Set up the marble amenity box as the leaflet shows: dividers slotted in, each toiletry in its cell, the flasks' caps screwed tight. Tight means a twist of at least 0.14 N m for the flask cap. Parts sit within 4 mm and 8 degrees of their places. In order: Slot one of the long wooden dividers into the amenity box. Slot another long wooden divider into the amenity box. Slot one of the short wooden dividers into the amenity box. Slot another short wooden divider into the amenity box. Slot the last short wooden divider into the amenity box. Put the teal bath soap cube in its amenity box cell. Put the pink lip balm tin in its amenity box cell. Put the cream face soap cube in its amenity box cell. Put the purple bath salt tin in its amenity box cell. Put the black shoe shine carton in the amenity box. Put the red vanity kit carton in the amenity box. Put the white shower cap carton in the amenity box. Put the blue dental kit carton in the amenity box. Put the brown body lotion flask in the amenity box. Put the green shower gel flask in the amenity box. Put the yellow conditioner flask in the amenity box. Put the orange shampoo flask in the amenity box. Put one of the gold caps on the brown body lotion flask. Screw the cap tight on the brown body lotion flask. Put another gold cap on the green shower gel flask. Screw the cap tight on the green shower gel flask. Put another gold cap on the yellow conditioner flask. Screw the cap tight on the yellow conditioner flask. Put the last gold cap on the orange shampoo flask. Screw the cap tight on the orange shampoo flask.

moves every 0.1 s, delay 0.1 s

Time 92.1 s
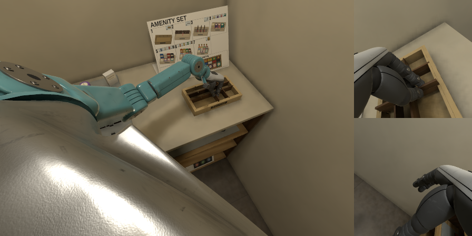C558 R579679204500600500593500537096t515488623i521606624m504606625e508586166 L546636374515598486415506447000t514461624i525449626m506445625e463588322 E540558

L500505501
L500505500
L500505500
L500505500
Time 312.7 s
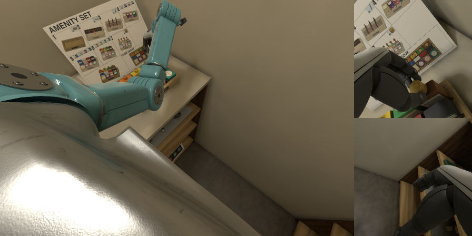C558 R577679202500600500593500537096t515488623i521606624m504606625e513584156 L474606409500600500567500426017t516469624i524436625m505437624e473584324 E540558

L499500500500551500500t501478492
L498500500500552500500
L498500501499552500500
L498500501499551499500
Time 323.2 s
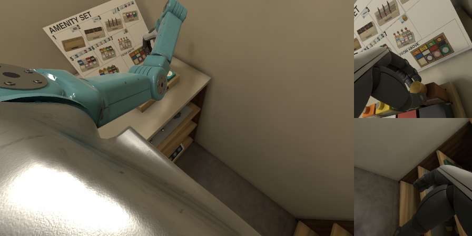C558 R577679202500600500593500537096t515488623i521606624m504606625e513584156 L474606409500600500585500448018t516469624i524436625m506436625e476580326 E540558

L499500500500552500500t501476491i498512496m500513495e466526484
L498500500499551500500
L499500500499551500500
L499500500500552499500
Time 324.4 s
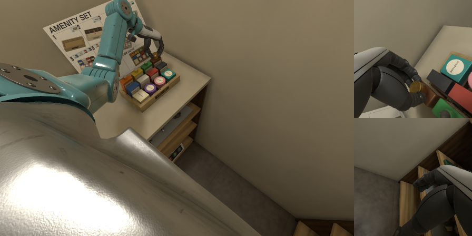C558 R577679202500600500593500537096t515488623i521606624m504606625e513584156 L474607409499600500407500463017t516469624i523437625m506437625e444572336 E540558

L499500501500533500500
L499499500500519500500
Lt500476491
Lt499481493i499509497m500510496
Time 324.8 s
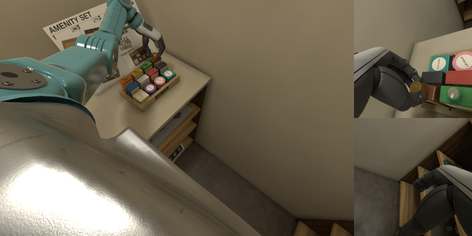C558 R577679202500600500593500537096t515488623i521606624m504606625e513584156 L473607409500600500400500500017t516469624i523437625m506437625e447560343 E540558

Lt498484495i499508498m500509497
Lt499485495i499507498m500508497
L500500500500499500500t500493498i499503499m500504498
L500500500500496500500t501500500i499500500m500500499
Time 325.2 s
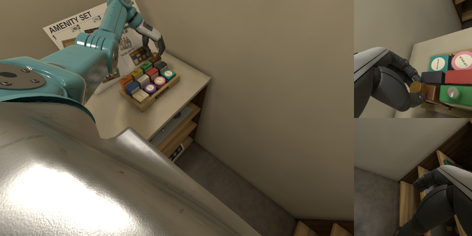C558 R577679202500600500593500537096t515488623i521606624m504606625e513584156 L473607409500600500400500500018t515469624i524437625m507436626e447560342 E540558

L500500500500484500500t501501500i500499500m500499500
L500500500500469500500t501501500i500498500m500499500e491540477
L500500500500459500500t500501500i500498500m500498500
L500500499500452500500t500502500i500497500m500497500
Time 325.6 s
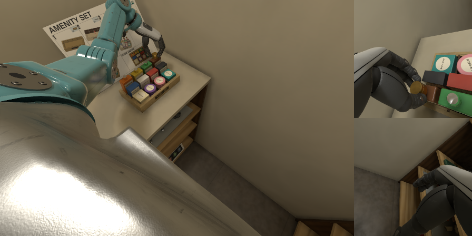C558 R577679202500600500593500537096t515488623i521606624m504606625e513584156 L473607409499600500405499470023t515472624i524434625m507435625e444573335 E540558

L501500500500448500500t500502500i500497500e505537470
L501500500501447500500i500498500
L501500500501446500500t500502500i500501500m500499500
L501499500501446500500t500501500i500501500
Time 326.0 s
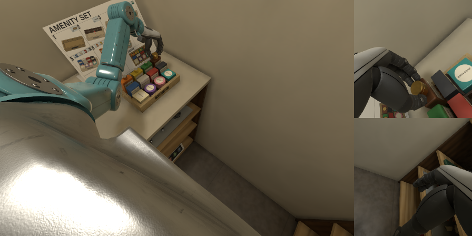C558 R577678202500600500593500537096t515488623i521606624m504606625e513584156 L473607409499600500450499414027t515474624i524431625m507432625e448586324 E540558

L501499500500446500500
L501499500500446500500i500499500
L502500500500446501500
L502500500500447501500
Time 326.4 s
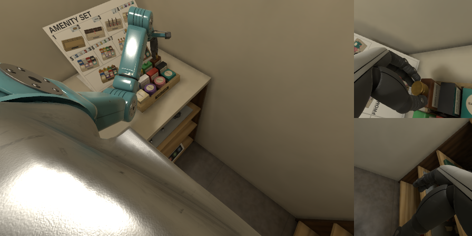C558 R577678202500600500593500537096t515488623i521606624m504606625e513584156 L473607409501600500525500403028t515475624i524432625m507431625e462588322 E540558

L502499500500447501500
L502499500500446501500
L502499500499448501500
L502499500499453501500
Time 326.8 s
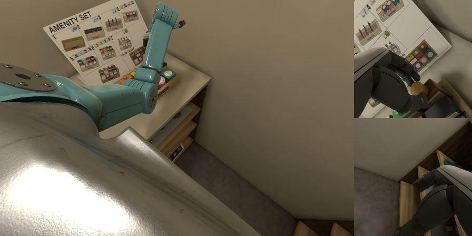C558 R577678202500600500593500537096t515488623i521606624m504606625e513584156 L473607409501600500585500448028t515475624i524431625m507431625e477577329 E540558

L501499501500458501500
L500499500500468501500
L500499499500484501500
hold
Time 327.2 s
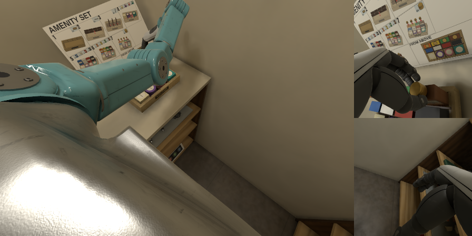C558 R577678202500600500593500537096t515488623i521606624m504606625e513584156 L474606408500600500600500498028t515475624i524431625m507431625e481561337 E540558

L500499500500500500500
hold
Lt500497500i500502500m500503500
L500501500500503500500t500495500i500504500m500506500
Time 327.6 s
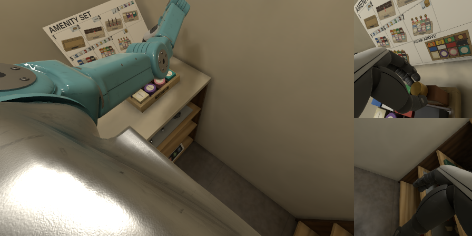C558 R577678202500600500593500537096t515488623i521606624m504606625e513584156 L474606409499600500600501500028t515475624i524431625m507431625e481561337 E540558

L501500500500505500500i500504500
L501500500500510500500t500498500i500504500m500504500
L501500501500517500500t500496499i500501500m500503499
L500501500500531500500t501486496i499505499m499507497
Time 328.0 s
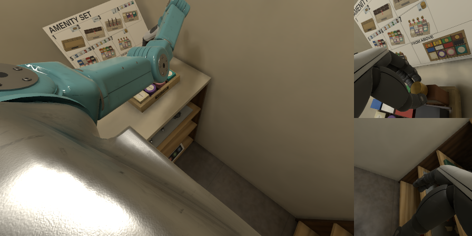C558 R577678202500600500593500537096t515488623i521606624m504606625e513584156 L474606409499600500599501489021t515472625i524435625m507436626e481567334 E540558

L500501500500544500500t502477492i499509497m499511495
L500501499499550500500t502475491i498512496m499512494
L500500499499552500500i498512496m500513494
L499500500500552500500t500476491m500513495e465525483
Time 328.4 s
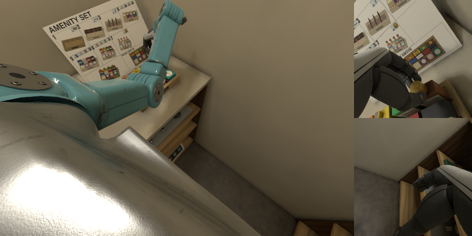C558 R577678202500600500593500537096t515488623i521606624m504606625e513584156 L474607408500600499574500433017t517469624i523436625m506437625e472584324 E540558

L499500500500552500500
L499500500500551499500
L499500500499551499500
L499500500499551499500
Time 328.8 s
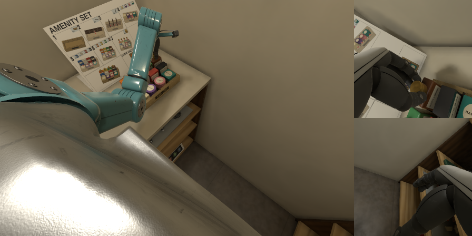C558 R577679202500600500593500537096t515488623i521606624m504606625e513584156 L474607408499600500509500400017t517469624i523436625m506437625e457589321 E540558

L499500501499552499500
L498500501499552499500
L499500501499552499500
L499500501499551499500
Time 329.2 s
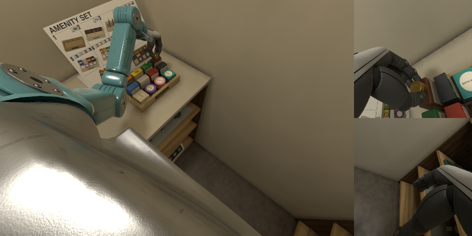C558 R577679202500600500593500537096t515488623i521606624m504606625e513584156 L474607408499600500439499421017t517469624i523436625m506437625e445583327 E540558

L499500501499550499500
L499500501499545499500
L499500501499540499500t498476491
L499500500500533500500
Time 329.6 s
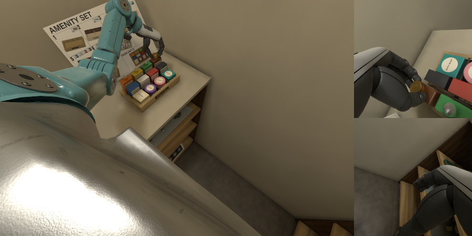C558 R577679202500600500593500537096t515488623i521606624m504606625e513584156 L474607409500600500403500477017t517469624i523436625m506438625e445567339 E540558

L499500500500519500500
L499500500500507500500
hold
L500500500
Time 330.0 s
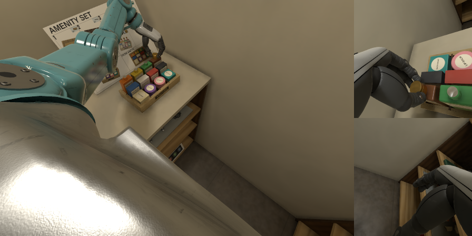C558 R577679202500600500593500537096t515488623i521606624m504606625e513584156 L473607409500600500400500501017t516469624i523436625m506437625e447559343 E540558

Lt499479493i499510497m500511496
L500500500500498501500t499490497i500505499m500505498
L500500500500496501500t500501500i500499500m499500500
L500500500500484500500m500499500
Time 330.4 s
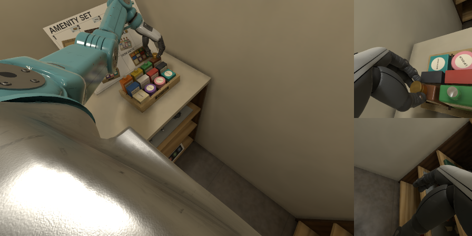C558 R577679202500600500593500537096t515488623i521606624m504606625e513584156 L473607409499600500400499498019t516471624i524436625m506436626e446561342 E540558

L500500500500469500500t500501500i499498500m500499500e490541477
L500501500500459500500t500501500i499498500m500498500
L500501500501452500500t500502500i500497500m500497500
L500500500501448500500i500497500
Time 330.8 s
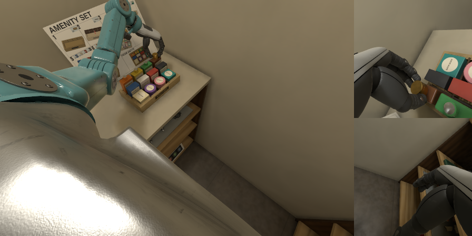C558 R577679202500600500593500537096t515488623i521606624m504606625e513584156 L473607409499600500415499447024t515473624i523433625m506434626e443577331 E540558

L501500499500447500500i500498500e513531474
L501499500500447500500t500501500i500501500m500498500
L501500500500446500500t500501500i500501500
L501500500501446500500
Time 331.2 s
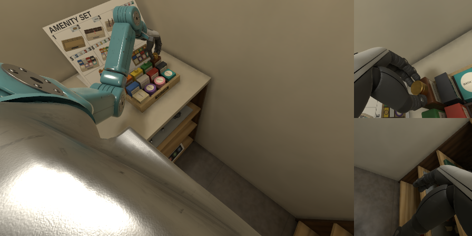C558 R577678202500600500593500537096t515488623i521606624m504606625e513584156 L473607409500600499476499403027t515474624i523432625m506431626e450588323 E540558

L501500500501446500500i501499500m500500499
L502499500500446501500
L502500500499446501500
L502500500500446501500
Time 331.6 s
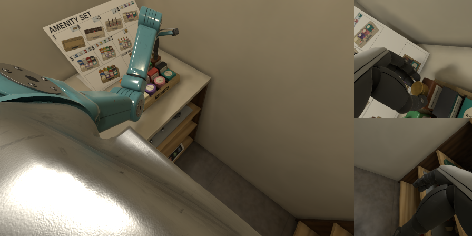C558 R577678202500600500593500537096t515488623i521606624m504606625e513584156 L473607409501600500551499414028t515475624i524431625m506431625e466586323 E540558

L501500500500447501500
L501499500500448501500
L501499500499453501500
L502499500499458501500
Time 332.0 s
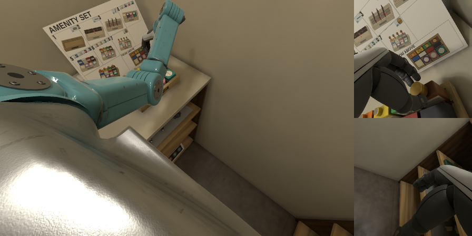C558 R577678202500600500593500537096t515488623i521606624m504606625e513584156 L473607409500600500596500471028t515475624i524431625m506431625e479573331 E540558

L501499500500469501500
L501499500500484500500
hold
L499500500500500500500
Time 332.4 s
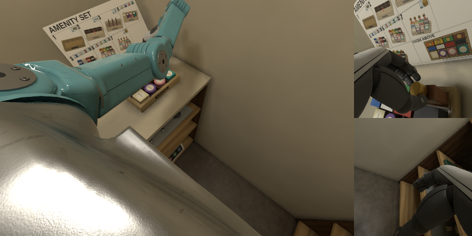C558 R577678202500600500593500537096t515488623i521606624m504606625e513584156 L474607409500600500600500499028t515475624i524431625m506431625e481561338 E540558

L500500500
hold
Lt500497500i500502500m500502500
L500500500500502500500t500495500i500505500m500504500
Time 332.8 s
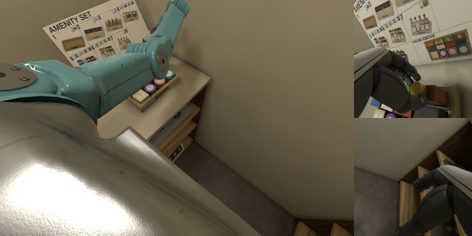C558 R577678202500600500593500537096t515488623i521606624m504606625e513584156 L474607409500600500600500499027t515474624i524432625m506432625e481561337 E540558

L501500500500505500500m500504500
L501500499500511500500t500496500i500505500m500504500
L501500499500518500500t500499500i499500500m500499500
L500500500500531500500t501490497i499504498m500503498
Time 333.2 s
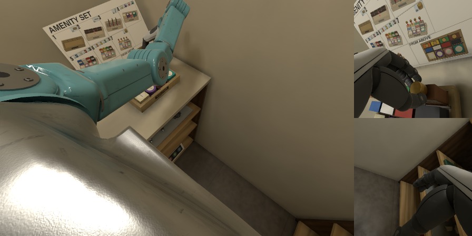C558 R577678202500600500593500537096t515488623i521606624m504606625e513584156 L474607408500600500599500484021t515471625i524436626m506435625e480568334 E540558

L500500500500543500500t502480493i498508497m500508496
L499500499500549500500t502475491i498512496m500511496
L499500499500551500500t501477491i498512496e468533479
L499500500500552500500i498513496m499511496
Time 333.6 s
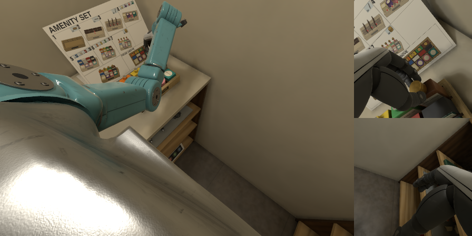C558 R577678202500600500593500537096t515488623i521606624m504606625e513584156 L474607408500600500568500426017t516468624i524436625m507436624e471584324 E540558

L499500500500552500500
L499499500499551500500t501478492
L499499500499551499500
L499500501499551499500
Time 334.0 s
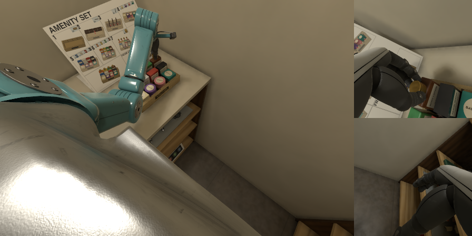C558 R577679202500600500593500537096t515488623i521606624m504606625e513584156 L474607408499600500500500400017t516468624i523436625m505436624e456589321 E540558

L499500501500551499500
L499500501499551499500
L498500501499552499500
L499500501499552499500
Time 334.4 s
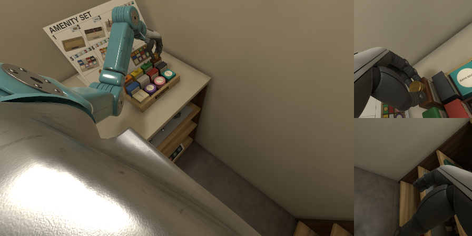C558 R577679202500600500593500537096t515488623i521606624m504606625e513584156 L474607408498600500432499426017t516468624i523436625m505436624e444583327 E540558

L499500501499550499500
L499500501499545499500
L499500501499540499500t500478491
L499500501499533500500
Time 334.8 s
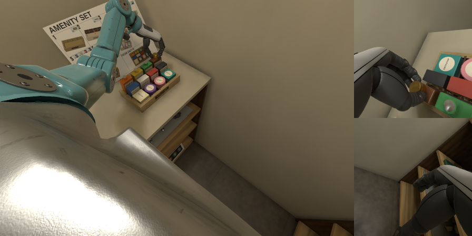C558 R577679202500600500593500537096t515488623i521606624m504606625e513584156 L474607409499600500401500483017t516468624i523436625m505436624e444567339 E540558

L500499500500519500500
hold
L499500500500501500500
hold
